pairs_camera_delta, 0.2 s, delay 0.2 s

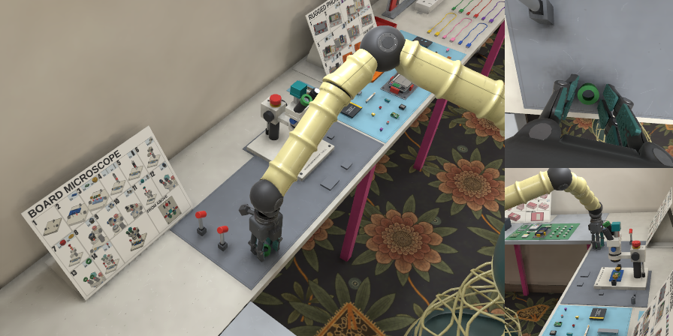R 37 230 1402, 0 69 73, 78 -46 43, 45. Camera 1204, 0 -68 -73

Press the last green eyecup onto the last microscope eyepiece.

position x=-1 y=+1 z=+0 rotation rx=+0.0 ry=-0.1 rz=+0.1 grip=-19
